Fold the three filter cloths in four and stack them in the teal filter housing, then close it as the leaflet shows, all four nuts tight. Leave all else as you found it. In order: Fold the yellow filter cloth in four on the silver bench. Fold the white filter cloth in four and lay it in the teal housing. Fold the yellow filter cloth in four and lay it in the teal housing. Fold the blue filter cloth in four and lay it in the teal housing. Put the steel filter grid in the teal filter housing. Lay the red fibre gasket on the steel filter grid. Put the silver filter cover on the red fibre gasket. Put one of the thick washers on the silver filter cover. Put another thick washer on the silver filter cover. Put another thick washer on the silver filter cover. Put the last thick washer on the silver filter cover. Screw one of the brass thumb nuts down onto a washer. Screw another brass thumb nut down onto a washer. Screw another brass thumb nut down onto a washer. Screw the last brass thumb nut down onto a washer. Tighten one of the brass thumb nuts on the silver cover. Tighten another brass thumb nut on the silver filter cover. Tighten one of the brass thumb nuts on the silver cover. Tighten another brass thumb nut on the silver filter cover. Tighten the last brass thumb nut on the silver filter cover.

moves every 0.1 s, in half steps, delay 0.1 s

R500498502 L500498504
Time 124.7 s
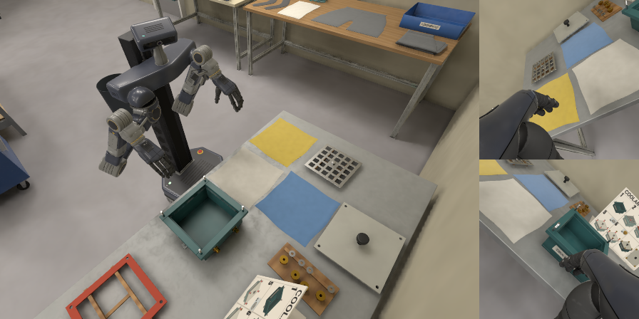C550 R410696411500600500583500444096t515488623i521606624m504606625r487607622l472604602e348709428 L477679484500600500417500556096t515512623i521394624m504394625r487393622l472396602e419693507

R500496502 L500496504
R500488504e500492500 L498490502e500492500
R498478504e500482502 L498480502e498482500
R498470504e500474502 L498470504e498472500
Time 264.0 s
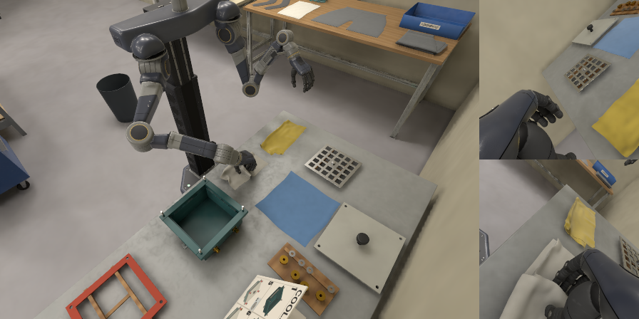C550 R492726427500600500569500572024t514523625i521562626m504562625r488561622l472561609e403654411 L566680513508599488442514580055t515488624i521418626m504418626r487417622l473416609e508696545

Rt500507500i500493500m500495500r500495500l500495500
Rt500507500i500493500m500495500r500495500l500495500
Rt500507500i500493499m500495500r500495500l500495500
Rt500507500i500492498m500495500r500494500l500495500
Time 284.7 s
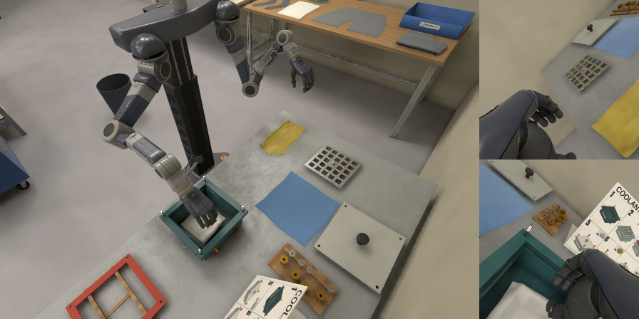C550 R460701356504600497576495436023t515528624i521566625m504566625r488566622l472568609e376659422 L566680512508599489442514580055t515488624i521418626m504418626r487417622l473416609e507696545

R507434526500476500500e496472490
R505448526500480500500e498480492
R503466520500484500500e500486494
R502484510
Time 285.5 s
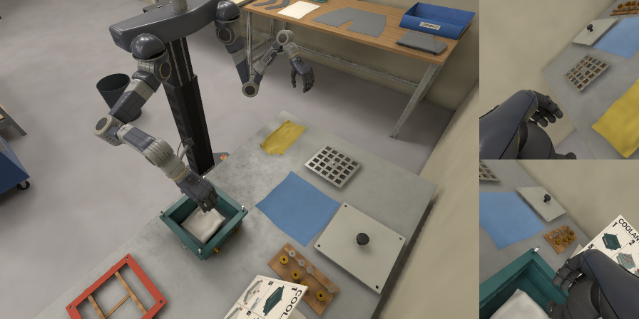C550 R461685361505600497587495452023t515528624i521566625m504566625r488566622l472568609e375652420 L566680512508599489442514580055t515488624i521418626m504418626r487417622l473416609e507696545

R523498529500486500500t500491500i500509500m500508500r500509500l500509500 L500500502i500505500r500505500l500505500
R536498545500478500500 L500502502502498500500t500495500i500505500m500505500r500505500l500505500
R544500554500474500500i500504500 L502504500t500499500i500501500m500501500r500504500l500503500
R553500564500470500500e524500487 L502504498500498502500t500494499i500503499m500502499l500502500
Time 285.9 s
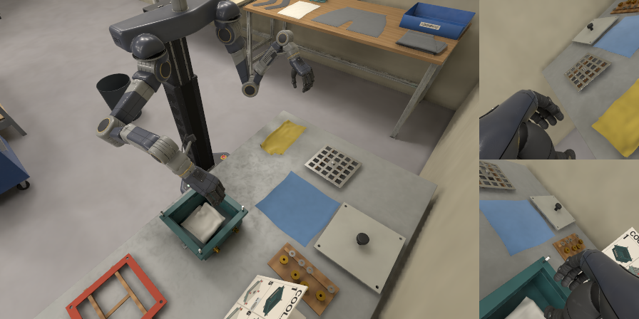C550 R467685368505600498593495463039t515520624i521574625m504574625r488574622l472577609e376652419 L566681512508599490441513580046t515484624i521423626m504423626r487423622l473421609e507696545

R559498572500466502500e529496483 L500506498500496502500t500498500i500502500m500502500
R559498572500466502500e535498483 L500508498502496500500t500494499i500505499
R559498574500466500500e539500484 L502510498502496500500t500501500i501500500m500499500
R559498572502468500500e541500484 L502512496502496502500m500501500
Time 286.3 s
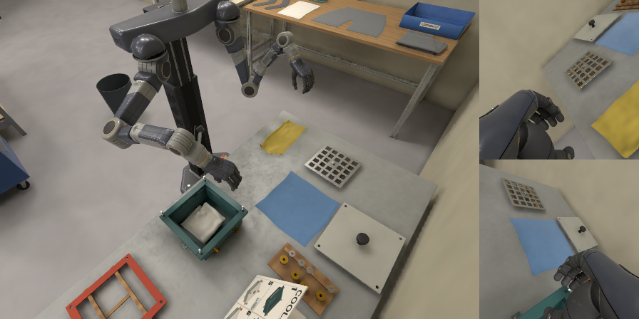C550 R478685381504600499599496484041t515519624i521575625m504574625r488575622l472577609e382653416 L566682511508599490439512578040t515480624i521426625m504425625r487424622l473423609e506697545

R559498572502468500500e545500484 L500514494502496502500
R559500572500470500500e549498484 L502514494500494502500m500501500
R559500572500472500500e553498486 L502512494500494502500
R561502574500472502500e560498488 L502514494502494502500i499500500
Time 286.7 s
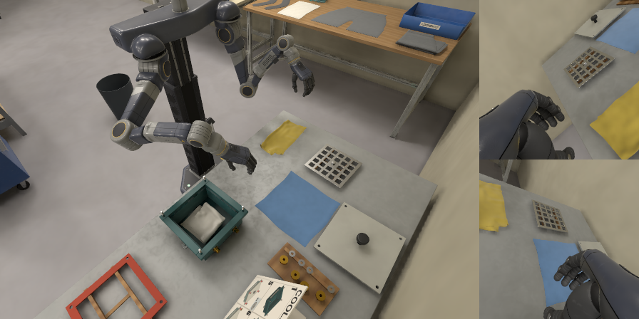C550 R493686398504600500599496511041t515519624i521575625m504574625r488575622l472577609e391652413 L567685510506599492436510576041t515481624i522425625m504426625r487424622l473423609e504697545

R563506574500472502500e564498489 L502518492502494500500
R565512575500472500500e568498491 L502522490502492502500
R565516577498474500500 L501524486502490502500
R565520579498474500500 L501526484502490502500
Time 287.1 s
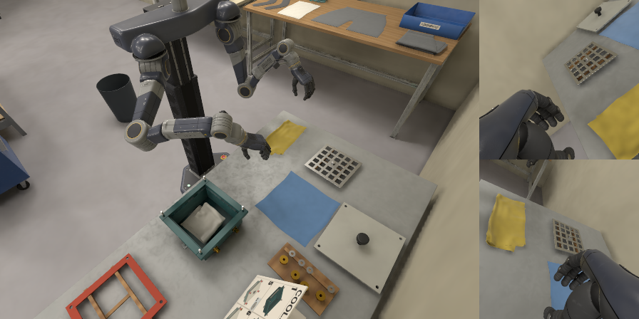C550 R507688414502600501595498531041t515519624i521575625m504574625r488575622l472577609e405652410 L568690507505600494431508572041t515481624i521425625m504426625r487424622l473423609e502698546

R565526579500474500500 L501528486502490502500
R565530575500476500500e578504511 L501530484502490502500
R563532574498478502500e577500515 L501532482502490502500
R557534570498478500500e575506521 L501536482502488502500
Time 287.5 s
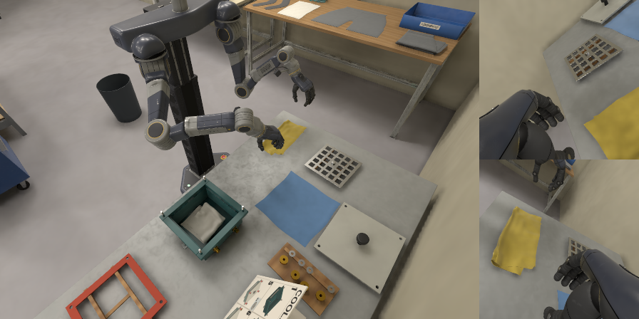C550 R520693429501600501588499547041t515519624i521575625m504574625r488575622l472577609e422653411 L568695504504600496427506568041t515481624i521425625m504426625r487424622l473423609e498699546

R553538566500478500500e569510525 L501538482502490502500
R548540558500480500500 L501540484502490502500
R544542552500482500500 L501542484502490502500
R536548545500484498500 L501546484502492502500
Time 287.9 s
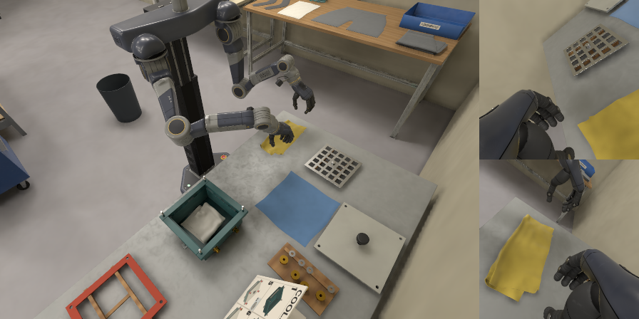C550 R534703444500600500578500562041t515519624i521575625m504574625r488575622l472577609e437654417 L569705499502600498421503561041t515481624i521425625m504426625r487424622l473423609e494700548

R529554537500486498500 L501550484500494502500
R521560529500488500500 L501554486500494502500
R515566523500490500500e529520531 L502556488
R511558516500494498500e521516523 L502546490500496500500
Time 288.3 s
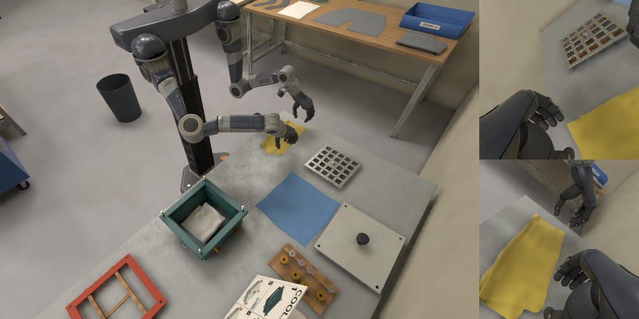C550 R540715452499600501571500570041t515519624i521575625m504574625r488575622l472577609e447659424 L570717496500600500418500557041t515481624i521425625m504426625r487424622l473423609e491701550

R506542508500496498500 L500534494
R500520504 L498518498
hold
L498498500500500500500
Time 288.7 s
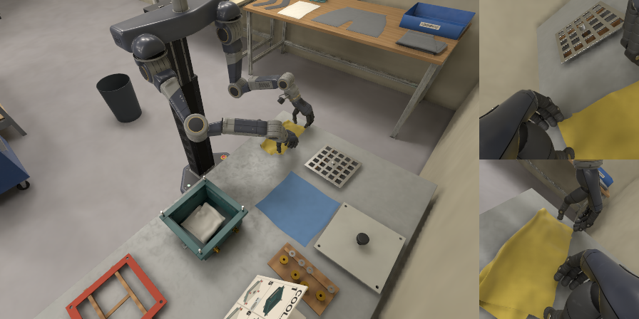C550 R542723454500600501569500572041t515519624i521575625m504574625r488575622l472577609e450662428 L570724495500600500417500556041t515481624i521425625m504426625r487424622l473423609e489701551

hold
R498500500
hold
L498498500
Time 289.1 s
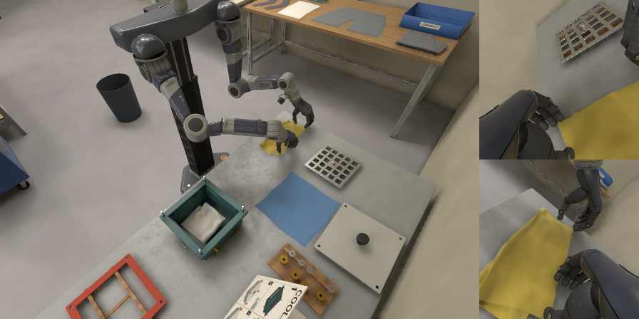C550 R542724453500600501569500572041t515519624i521575625m504574625r488575622l472577609e450662428 L570724495500600500417500556041t515481624i521425625m504426625r487424622l473423609e489701551

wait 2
R498502502 L496502500
R496512504 L496512500
R494520506 L494520500
R494518508 L494524502
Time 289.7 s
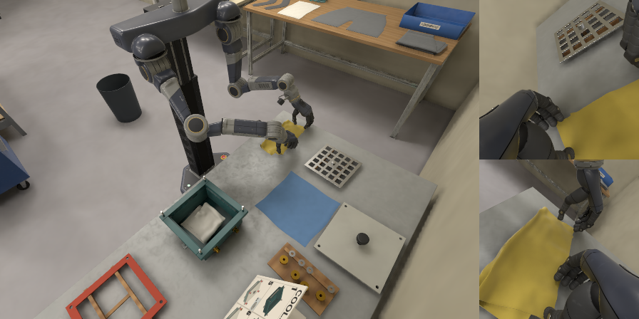C550 R542725454500600501569500572041t515519624i521575625m504574625r488575622l472577609e450663428 L570725494500600500417500556041t515481624i521425625m504426625r487424622l473423609e489701551

R494508506 L494518502
L494514502
L498512502t500498500i500501500m500501500r500506500l500506500
R500506500i500501501 L498510502t501494500i500504500m500502500
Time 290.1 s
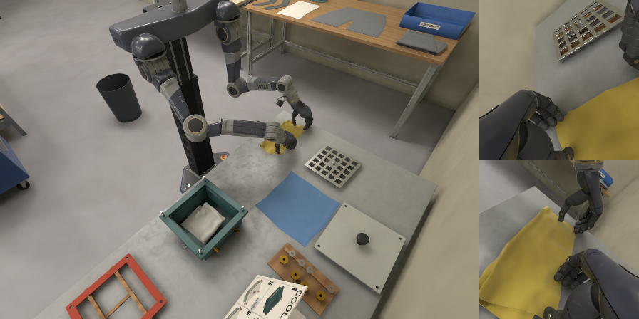C550 R541726455501600501569499572040t515519624i521574625m504574625r488575622l472577609e449664429 L569727494500600499417501556040t515481624i521425625m504426625r487425622l473423609e488701552

R498508500 L498508502t501490499i500506500m500503500
Lr500502500l500502500
R498508500 Lt500495500m500503500r500503500l500503500
Lt500500501r500504500l500504500
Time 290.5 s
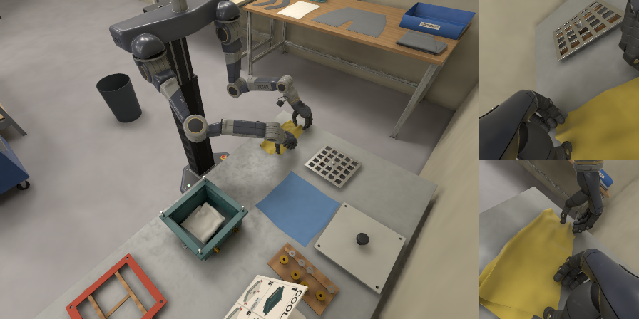C550 R541726455501600501569499572040t515519624i521574625m504574625r488575622l472577609e449664429 L569727494500600499417501556028t516472623i520430625m504429625r487431622l473429609e488701552

Lm500502500r500504500
Rt499501501 Lm500502500r500503500l500503500
Ri500502500 Lt500502500i500501500r500502500
Rt500505500i500495500m500496500r500495500l500495500 Lt500498500i500504500m500503500r500502500l500502500
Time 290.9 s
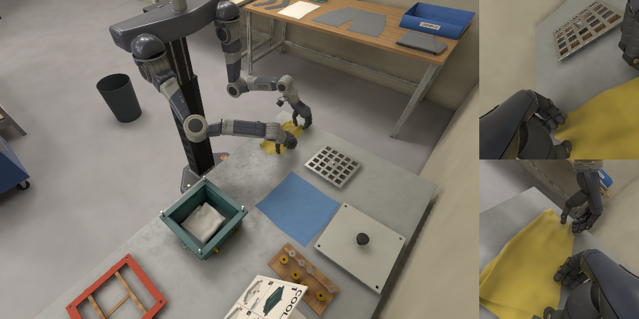C550 R541726455501600501569499572040t515519625i521574626m504574625r488575622l472577609e449664429 L569727494500600499417501556025t515471623i520431625m504431625r487435622l472433609e488701552

Rt500506500 Lt501490498i500507499m500504500
R498506502m500496501r500495500l500495500 Lt501483495i500511497m500506498l500501500
Rt500505500i500494500m500496500r500494500l500495500 Lt501484495i500510498m500506499r500502500l500502500
R496506500t500505500m500495500l500495500 Lt501489496m500504499r500503500l500503500
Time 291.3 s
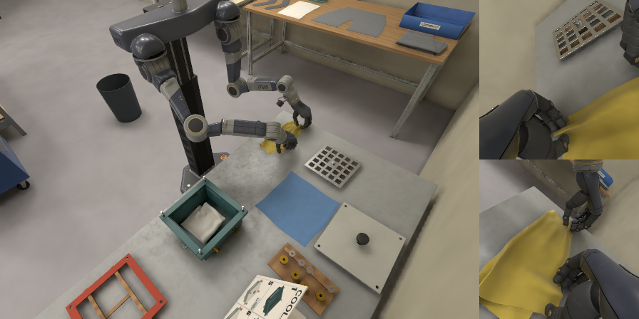C550 R541726455500600501569499572031t515524625i521570626m504570626r488570622l472572609e450664429 L569727494500600499417501556006t516459620i520440623m504437623r488437622l472435609e488701552

Rt500505500i500494500m500494500r500494500l500495500 Li500504499m500503500r500503500l500503500
Rt500505500i500494500m500495500r500494500l500495500 Lt501494498i500505499m500503500r500503500l500503500
Rt500505500i500493500m500495500r500494500l500495500 Lt500493498r500503500l500503500
Rt500505500i500492500m500495500r500494500l500494500 L498506502i500506499m500503500
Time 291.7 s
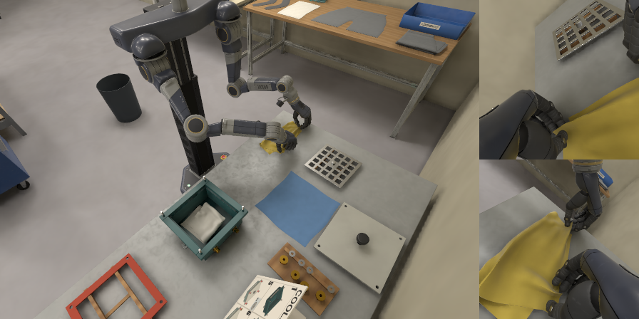C550 R541726455501600501569499572020t515529625i521565626m504563625r488562622l472565609e449664429 L569727494500600499417501556001t517457620i521442624m504441623r488441622l472439609e488701552

Rt500505500i500498499m500495500r500494500l500494500 L498508502t500492497i500507498r500502500l500502500
Rt500505500m500495500r500494500l501494500 Lt501491497i500508498m500503499r500502500l500502500
Rt500506500m500494500r500494500l501494500 Lm500503499r500502500l500502500
R496508498t500506500m500494500r500494500l500494500
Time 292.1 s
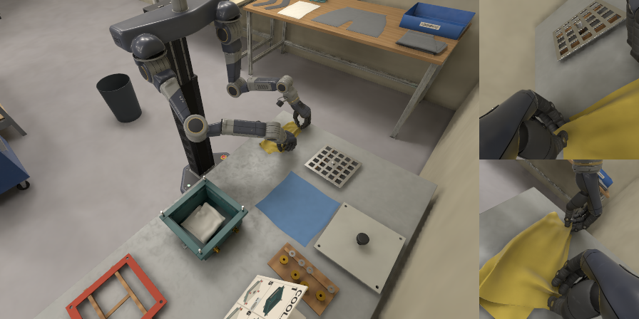C550 R541726455501600501569499572010t515535625i521564626m504557626r488554622l472558609e449664429 L569727494501600499417501556000t517457621i521442624m504442624r488443622l472441609e488701552

Rt500506500m500494500r500494499l500495500 Lt500490496i499508497m500504499r500502500l500502500
R496510498t500506500m500494500r500495499l500494500 L498508504
Rt500507499m500494499 Li499509497
L498508504
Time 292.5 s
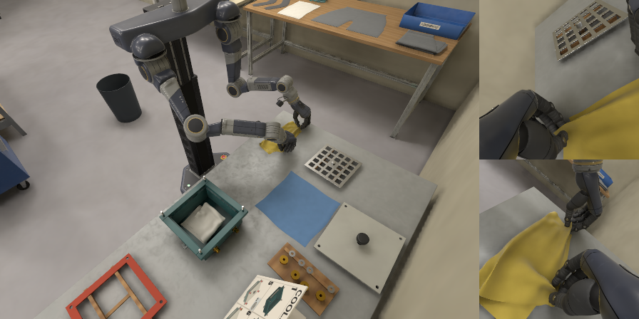C550 R541726455501600501569499572002t515541625i521565626m504551627r488547621l472551610e449664429 L569727494500600499417501556000t517457621i521442624m504443624r488445622l472443609e488701552

Rt500507497i500495499r500503500l500503500 Lt501489496
R496508500t501514494i499491498m501494497l500503500
Rt501521491i499487496m501492496
R496508498t501520491i499487496 Li500510497m500504499
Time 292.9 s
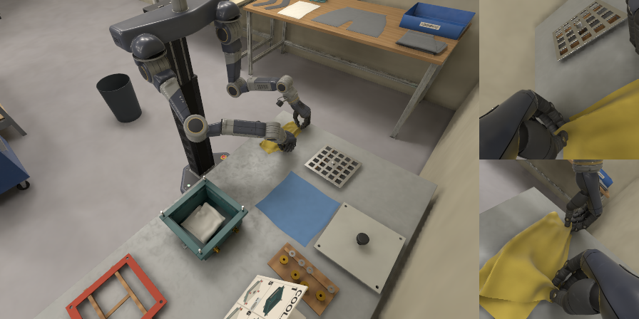C550 R541726455501600501569499572000t517546624i521563626m503550626r488550621l472552609e449664429 L569727494500600499417501556000t516457621i520442624m504443624r488446622l472444609e488701552

L498506504
R496510498 Lr500501500l501501500
Lt501488496
Lm501504498
Li499511496r500501500l500501500
Lt500488495m500505498
L500508502
hold
R496506498 L500506504
